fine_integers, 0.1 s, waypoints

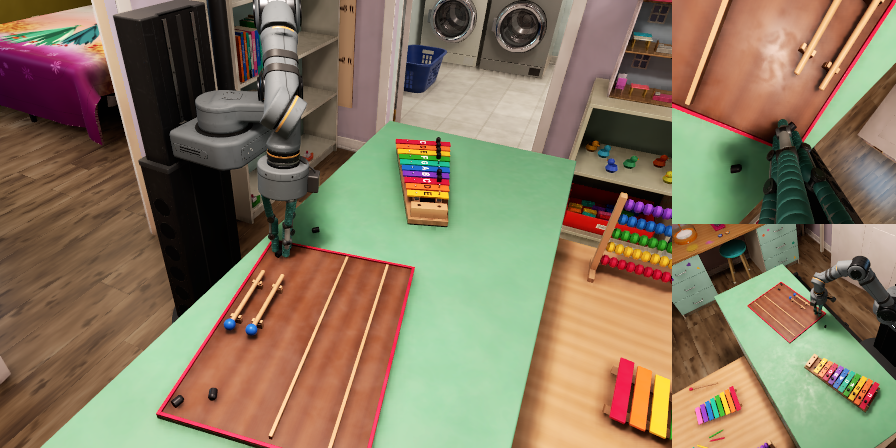R 414 -270 24, -1 -8 -100, -11 -99 8, 17. Base. Camera 877 -945 665, -36 73 -58, 89 46 2
41364,-27047,2371,30587,-1735,-72,1706,0,0,0

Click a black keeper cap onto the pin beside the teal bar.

41315,-26999,2378,30665,-1669,84,813,0,12,-2
